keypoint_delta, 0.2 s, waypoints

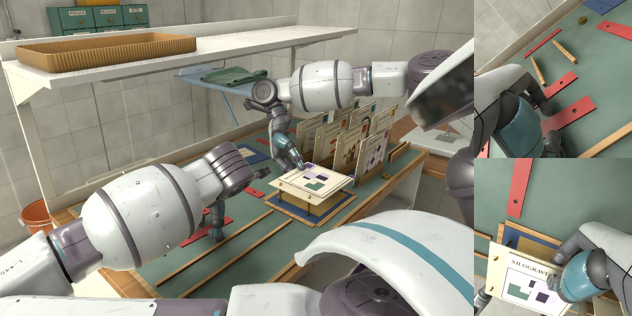R 175 434 859, 52 20 -83, -10 98 18, 0, tips 25 65 148, 31 84 155, 4 86 155. L -87 511 662, -2 100 1, 64 2 -77, 14, tips 24 -34 133, 26 -82 135, 8 -55 93. Base. Camera 519, -1 43 90, 100 2 0

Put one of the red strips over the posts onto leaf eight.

R495511495502503502506503505t499512494i499483495m501493497 L500500500497500503502500496t500500500i499500501m500500499 B500500500
